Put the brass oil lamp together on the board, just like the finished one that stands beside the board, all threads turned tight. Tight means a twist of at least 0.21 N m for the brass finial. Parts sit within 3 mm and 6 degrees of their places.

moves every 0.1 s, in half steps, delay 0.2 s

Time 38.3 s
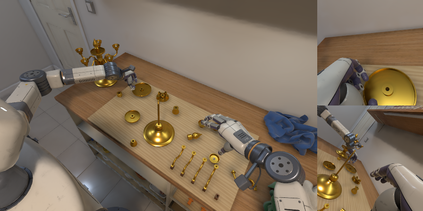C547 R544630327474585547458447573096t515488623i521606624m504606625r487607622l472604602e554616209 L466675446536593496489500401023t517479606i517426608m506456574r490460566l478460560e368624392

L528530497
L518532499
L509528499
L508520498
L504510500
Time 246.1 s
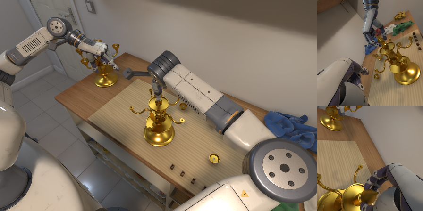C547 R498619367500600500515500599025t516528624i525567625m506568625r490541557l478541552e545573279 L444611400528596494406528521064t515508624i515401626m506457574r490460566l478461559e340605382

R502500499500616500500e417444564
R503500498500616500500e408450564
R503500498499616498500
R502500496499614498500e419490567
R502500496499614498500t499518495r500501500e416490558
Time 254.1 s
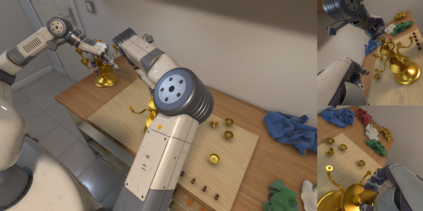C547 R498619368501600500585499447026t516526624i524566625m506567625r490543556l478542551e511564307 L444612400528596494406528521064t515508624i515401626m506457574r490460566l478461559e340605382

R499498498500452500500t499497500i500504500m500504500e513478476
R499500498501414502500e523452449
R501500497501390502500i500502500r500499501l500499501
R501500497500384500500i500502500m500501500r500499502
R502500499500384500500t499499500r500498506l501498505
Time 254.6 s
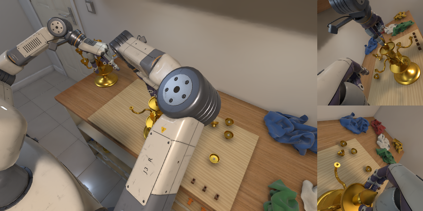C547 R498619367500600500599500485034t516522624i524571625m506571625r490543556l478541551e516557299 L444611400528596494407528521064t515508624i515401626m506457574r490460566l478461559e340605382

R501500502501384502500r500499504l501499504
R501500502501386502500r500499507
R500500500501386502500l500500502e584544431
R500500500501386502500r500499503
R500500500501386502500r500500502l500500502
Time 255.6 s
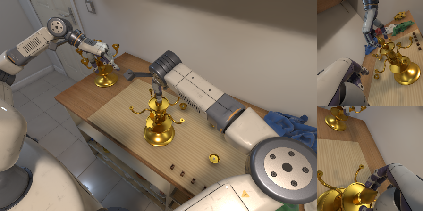C547 R498619367501600500474501597036t515521624i524572625m506572625r490541566l479539558e551582276 L444611400528596494406528521064t515508624i515401626m506457574r490460566l478461559e340605382

R503502501499388503500
R498500501500384500500
R496500500500384500500e448518585
R497500499498408501500
R498500501498452501500e472492535
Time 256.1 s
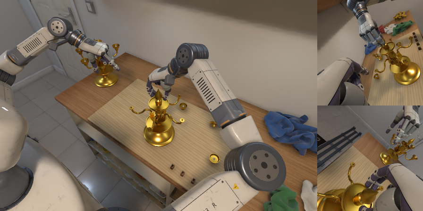C547 R498619367501600500406500533036t515521624i524572625m506572625r490541566l478539559e546598293 L444611400527596494406528521064t515508624i515401626m506457574r490460566l478461559e340605382

hold
hold
hold
Rt500505500i500496500m500496500
hold
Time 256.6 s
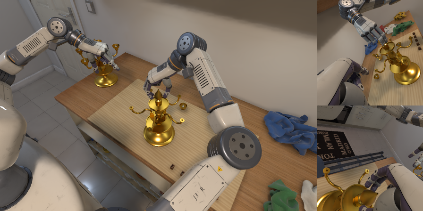C547 R498619367500600500400500502036t515521624i524572625m506572625r490541566l478539559e542598297 L444611400528596494406528521064t515508624i515401626m506457574r490460566l478461559e340605382

Rt500505500i500496500m500496500
Rt500499500i500496500m500496500
Rt500507498i499498499m500497499r500500499
Rt501515497i499495499m500494498r500500497l501500498
R502500499500508500500t502521494i499493498m499492497
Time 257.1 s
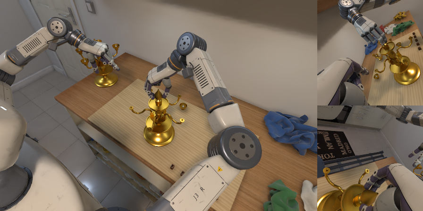C547 R498619367500600500400500502028t515524624i524567625m506568625r490541566l478539559e542597297 L444611400528596494406528521064t515508624i515401626m506457574r490460566l478461559e340605382

R500500500500546500500r500500497l501501497
R500500500500586500500t501520494i499491498m499490496r500500497
R500500500502610499500r500500497l501500498e548476420
R500500500502614499500t501519495r500500497l500500498
R500500500500612500500l500500498
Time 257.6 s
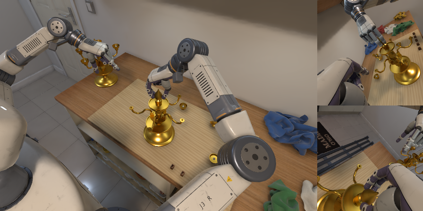C547 R498619367501600499414501550025t515527624i524566625m505568625r490540562l479540555e549596287 L444611400528596494406528521064t515508624i515401626m506457574r490460566l478461559e340605382

R501500502501608502500r500501497l500500498e507440454
R501500502500604500500
R502500499502604499500r500501497l500501498
R503500501500608500500
R503500501500612500500e452432533
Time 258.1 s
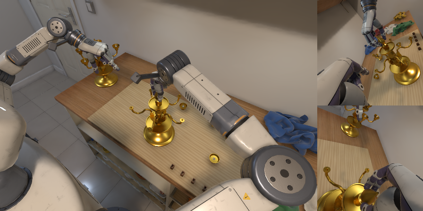C547 R498619367500600499490501600025t515528624i524566625m505568625r490541558l478540552e550581277 L444611400528596494406528521064t515508624i515401626m506457574r490460566l478461559e340605382

R503500501500616500500m500489496r500501499l500501499
R502500499500618500500
R502500499500618500500e420454569
R503500498499614498500
R503500498499616498500e411468565
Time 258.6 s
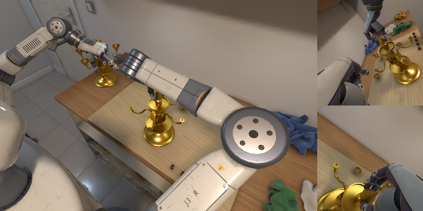C547 R498619368499600500579501561025t516527624i525566625m506567625r490542556l478542551e535567290 L443612400528596494406528521064t515508624i515401626m506457574r490460566l478461559e340605382

R502500496499616498500e401462557
R502500496499616498500e401466550
R501500497500614500500t500518494m500491497r499501500e432510554
R501500497500586500500
R502500496498542501500
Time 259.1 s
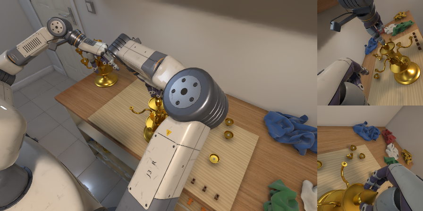C547 R498619368501600501594500465025t516527624i525566625m506567625r490543556l478542551e513561304 L443612400528596494406528521064t515508624i515401626m506457574r490460566l478461559e340605382

hold
hold
Rt501521494i498493498
R501500497500500500500
hold
hold
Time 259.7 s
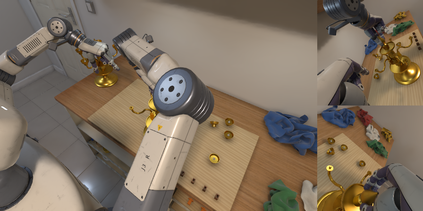C547 R498619368501600500585499447025t515526624i524565625m506566625r489543556l478542551e511564307 L444612400528596494406528521064t515508624i515401626m506457574r490460566l478461559e340605382

hold
R500500496499498503500t501516496i499494498m500493498
R500500496499496503500t500506499i499498499m500497499
Rt500499500i500501500m500501500
R500500496499488503500t500497500i500503500m500503500
R498500497501454502500t499497500i500504500m500505500e516482476
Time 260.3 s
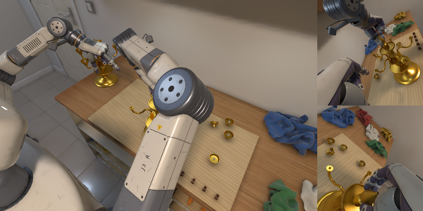C547 R498619368501600500585499448026t515525624i524566625m506567625r489543556l478542551e511564307 L444612400528596494406528521064t515508624i515401626m506457574r490460566l478461559e340605382

R499500498501414502500e524456451
R500498500501390502500i500503500r500499502l500499501
R499498498498386501500r501498503l500498504
R500502500500386500500i500502500r501497504l501497504
R501502502501386502500r500499506l501499505
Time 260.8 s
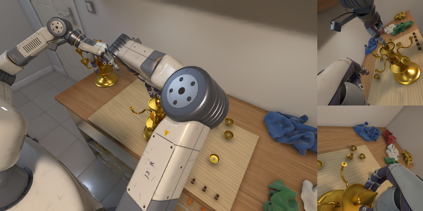C547 R498619367500600500600500506035t515521624i524571625m506572625r490542557l478541551e520558296 L444611400528596494407528521064t515508624i515401626m506457574r490460566l478461559e340605382

R500500500501384502500e590532428
R502498499501384502500r500500504l501500503
R501500497501384502500l500500502
R500500500501388502500r500500502l500500502e570566449
R501502502501392502500
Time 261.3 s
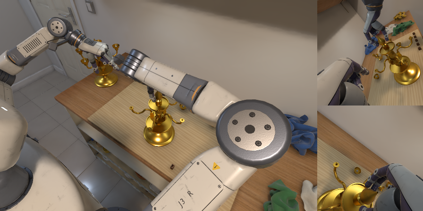C547 R498619367501600499547500588036t515521624i524572625m506572625r490540564l479539558e542567280 L444611400528596494406528521064t515508624i515401626m506457574r490460566l478461559e340605382

R502500503501396502500
R501500502499398503500e535594507
R499500503499396503500e522616536
R501502502499394503500
R503504501498390501500
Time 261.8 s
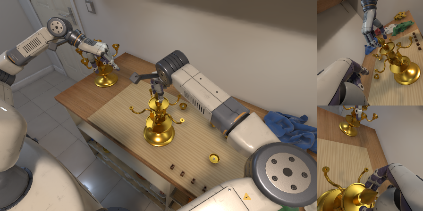C547 R498619367501600500449501586036t515521624i524572625m506572625r490540566l478539559e552588278 L444611400528596494406528521064t515508624i515401626m506457574r490460566l478461559e340605382

R500500500500386500500
R497500499500384500500e450520584
R497500502499408503500
R498500501498450501500e470494539
hold
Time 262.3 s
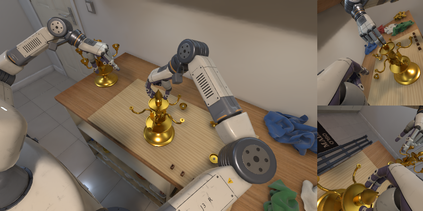C547 R498619367500600500400500509036t515521624i524572625m506572625r490540566l478539559e543599296 L444611400528596494406528521064t515508624i515401626m506457574r490460566l478461559e340605382

hold
R499500498500500500500
hold
R499500503t500506500i500496500m500495500
hold
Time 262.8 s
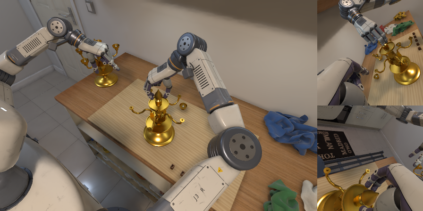C547 R498619367500600500400500502036t515521624i524572625m506572625r490540566l478539559e542598297 L444611400528596494406528521064t515508624i515401626m506457574r490460566l478461559e340605382

Rt500505500i500496500m500495500
Rt500499500i500496501m501500500
Rt500501500i500499501m500499500
Rt501509498i499499499m500496498r500500499l501500499
Rt502518495i499496498m500492497r500500497l501500497
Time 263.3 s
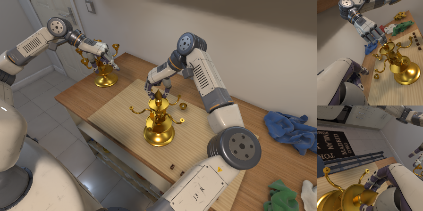C547 R498619367500600500400500502029t515524625i524567626m506568626r490540566l478539559e542598297 L444611400528596494406528521064t515508624i515401626m506457574r490460566l478461559e340605382

Rt502516496
R499500498500508500500i499495499r500500497l501500497
R499498498500546500500r500500497
R499498498499586498500l500500498e544486434
R500498500502610499500r500500497l500500498
R500500500502614499500t501515496l500500498
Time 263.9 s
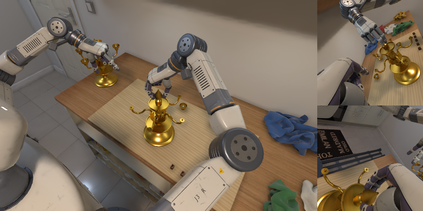C547 R498620367500600499403500523026t515526624i523567625m507567625r490540561l479539555e547597291 L444612400528596494406528521064t515508624i515401626m506457574r490460566l478461559e340605382

R500500500503612501500t501516495i499494498m499491497r500501497l500501498
R500500500500608500500t501519495i499492498m499490497l500501498e509440453
R500500500500606500500
R500498500500606500500r500501499l500501499
R500500500500610500500e466428513
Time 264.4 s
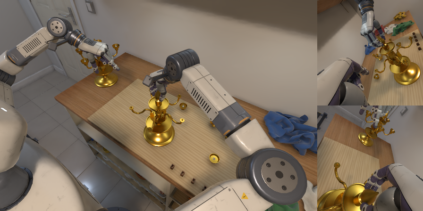C547 R498620367500600499472501596025t515528624i524567625m506568625r490541557l479540552e551585277 L444611400528596494406528521064t515508624i515401626m506457574r490460566l478461559e340605382

R503500501500614500500
R503500501500614500500m500489496r499501499
R503500501500616500500t500515496i499493498m500491497l500501499e428444562
R502500499500616500500t500512497i499494499m500492498
R502500499499616498500i499495499r500501499
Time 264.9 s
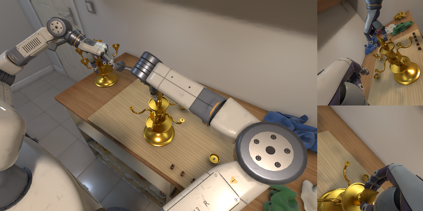C547 R498620367499600500556501583025t516528624i524567625m506567625r490542556l478541551e539569286 L443611400528596494406528521064t515508624i515401626m506457574r490460566l478461559e340605382

R502500499499616498500e410470568
R501500497499616498500m500493497e400458555
R501500497499616498500e400466548
R501500497500614500500t499514496e432510554
R501498497500588500500t499516495i499494498m500492497
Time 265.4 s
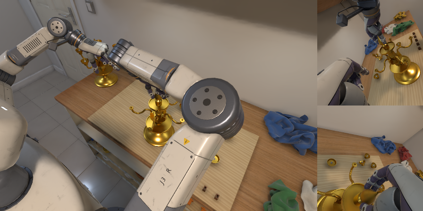C547 R498620368500600500600500495026t516527625i524567625m506567625r490543556l478542550e516560302 L444611400528596494406528521064t515508624i515401626m506457574r490460566l478461559e340605382

R502500496498544501500t499518495i499492498m499491497
hold
R500498496t501519494m500491496
Rt501520494
R501500497500500500500m500491497
